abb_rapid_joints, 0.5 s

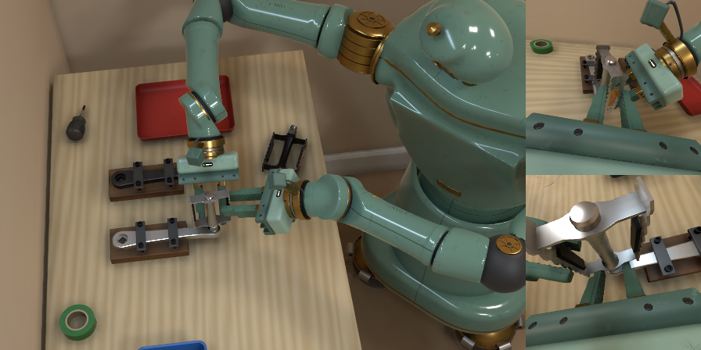R joints 132 74 -103 116 112 -56 12, 616 -267 846, 51 47 -72, 69 -73 1, 27. L joints 124 3 -96 91 59 -31 62, 598 -233 906, 39 -84 -38, -91 -42 0, 22. Torso joints 83. Camera 1229 377 2216, -44 -37 -81, -62 78 -2
T_ROB_R: MoveAbsJ [131.6,73.9,-102.7,115.9,112.3,-55.8,12.2], vmax, fine, tool0;
T_ROB_R: g_MoveTo 27.2;
T_ROB_L: MoveAbsJ [124.1,2.6,-95.9,90.7,59.0,-31.2,62.4], vmax, fine, tool0;
T_ROB_L: g_MoveTo 21.5;
Set_torso [83.4];

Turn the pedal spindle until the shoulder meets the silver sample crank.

T_ROB_R: MoveAbsJ [131.2,73.5,-102.3,114.3,115.6,-55.8,7.6], vmax, fine, tool0;
T_ROB_L: MoveAbsJ [123.0,2.3,-94.5,91.1,57.3,-34.3,65.3], vmax, fine, tool0;
T_ROB_L: g_MoveTo 20.3;
